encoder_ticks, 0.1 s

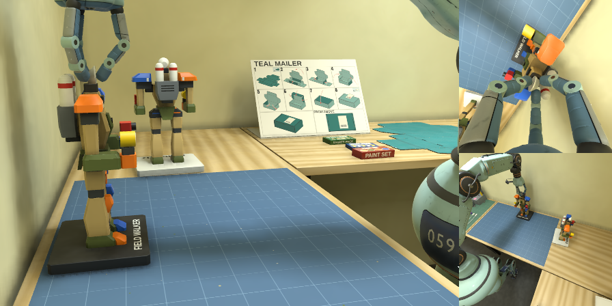R joints 25 36 52 6 80 -11, 568 -252 1061, 6 0 -100, 97 -25 6, 17, tips 0 -15 146, 14 8 146, -15 10 146. Torso joints 236. Base. Camera 697 442 1099, -45 -86 -23, -89 46 0
2333,2460,2642,2111,2958,1923,17,0,-15,146,14,8,146,-15,10,146,236,0,0,2048

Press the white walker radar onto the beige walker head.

2333,2460,2626,2111,2974,1923,44,0,-30,146,25,15,146,-25,15,147,236,0,0,2048
